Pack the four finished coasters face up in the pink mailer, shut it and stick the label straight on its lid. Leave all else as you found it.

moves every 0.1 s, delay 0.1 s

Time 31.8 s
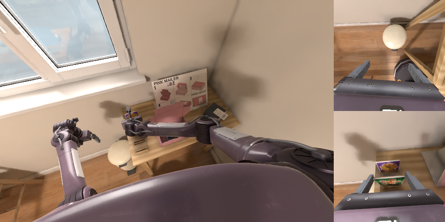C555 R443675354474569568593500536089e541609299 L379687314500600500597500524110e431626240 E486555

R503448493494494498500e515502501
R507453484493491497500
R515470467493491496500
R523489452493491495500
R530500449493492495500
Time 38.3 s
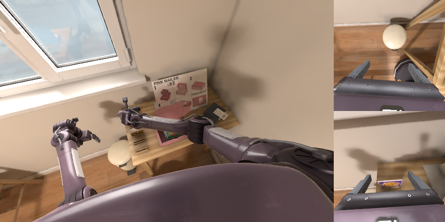C555 R437670369473565571593499535105e534607298 L379687314500600500597500524110e432626240 E486555

R502500499
hold
R501501499
R501510499
R501520499
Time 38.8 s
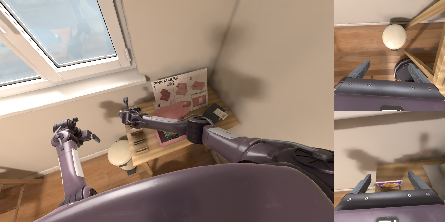C555 R437671370473565571594500535105e532607297 L379687314500600500597500524110e431626240 E486555

R502524500
R501522499501499500497
R502513499
R502504499
hold
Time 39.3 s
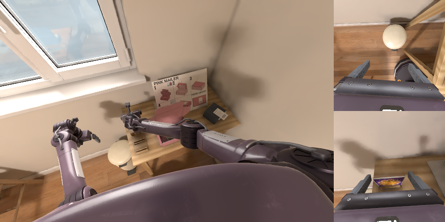C555 R437681370473564572593499536103e526607294 L379687314500600500597500524110e432626240 E486555

R502499498499500500497
hold
R502498499500500500497
hold
R501499499500500501497
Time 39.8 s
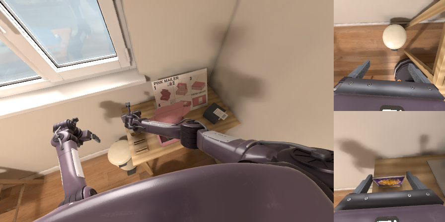C555 R437681370473565571593500536096e526607294 L379687314500600500597500524110e431626240 E486555

hold
R501498499500500500497
R502498499
R502498499501500500497
hold
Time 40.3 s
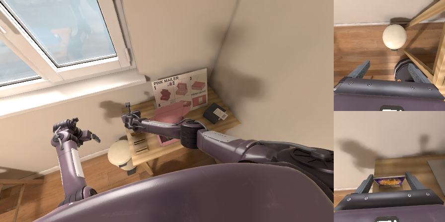C555 R437681370473564571593500536090e526607294 L379687314500600500597500524110e431626240 E486555

R501497499
R501488499
R501476499499500500500
R502462499498499499500
R502451498496496499500e522495516
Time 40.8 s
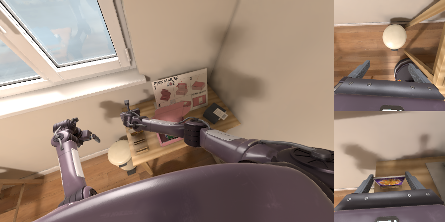C555 R437674369473565571593500536089e530608295 L379687314500600500597500524110e432626240 E486555

R504448491494494498500
R508452482493492497500
R515471464494492497500
R522490450495494497500
R524500443495494497500
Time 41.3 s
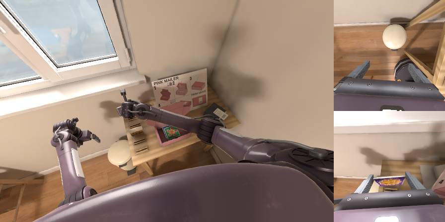C555 R442653357468573560588500548089e544610298 L379687314500600500597500524110e431626240 E486555

R524501443495494497500
R528502446495495496500e527515479
R534502451494496496500e528515474
R546503467493498496500
R555504484492501495500
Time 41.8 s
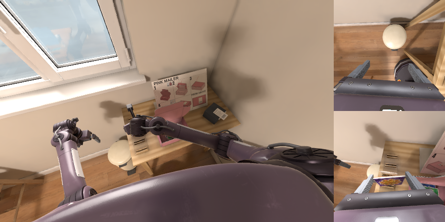C555 R458653329467581549583500556089e561619286 L379687314500600500597500524110e431626240 E486555

R560505500492503495500
R560507510493505495500
R560511514494507496500
R559515516495509497500
R556518516496510498500
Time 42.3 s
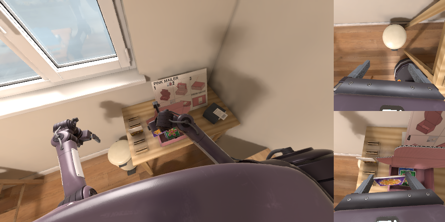C555 R490657333477589540587500548089e569628260 L379687314500600500597500524110e431626240 E486555

R552518514497510498500
R541514511498508499500
R527509507499506499500
R514505503
hold
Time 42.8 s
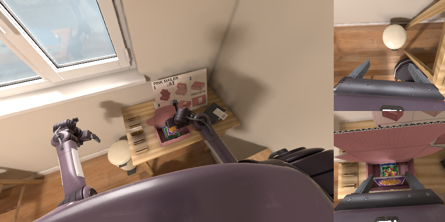C555 R511665339485591539593500536089e572628250 L379687314500600500597500524110e430626240 E486555

hold
hold
R500509499e512497510 L501499499500500500460
R500520499 L501499499500500500460
R501529500 L501499500500500500460
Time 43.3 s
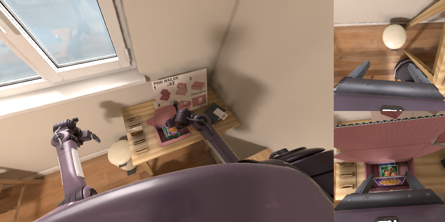C555 R511668339486591539594499535089e575627251 L379687314500600500597500524110e431626241 E486555

R501533500
R499528505 L500499499500500500460
R497519510 L500499499500500500465
R495514513
R494515514
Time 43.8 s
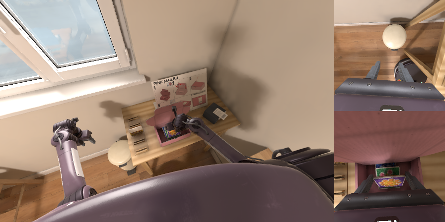C555 R510682343485591539594500535090e582624259 L379687315500600500597500524045e430626241 E486555

R494515514
R496517511
R498518508
R498519505
R499519503
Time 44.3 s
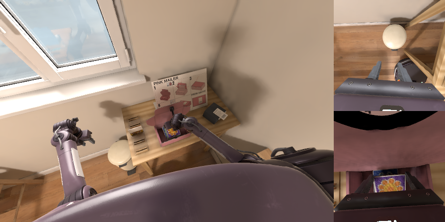C555 R508692349485591539594500535090e578624265 L379687314500600500597500524045e431626240 E486555

R500517500501500501515
R500510499
hold
hold
R502502498500500498497
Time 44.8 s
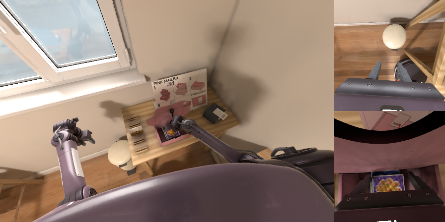C555 R507697351484590540594501535105e577624267 L379687315500600500597500524045e430626241 E486555

R503493496501500498500
R504481494502500499500
R504463491503500501500
R505451488504500502500e516496488
R503444489506500502497e517495489
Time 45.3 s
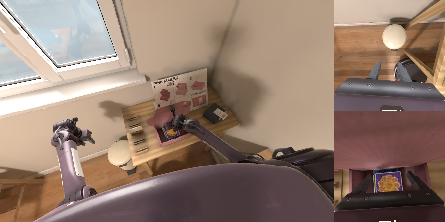C555 R508685347484589543594500535102e581623263 L379687314500600500597500524045e431626240 E486555

R502441491508500503500e515495490
R498440495511500504497e517492496
R495439499513500505500e521487505
R493438501515500505497e523483514
R492440505515500506500e522480521
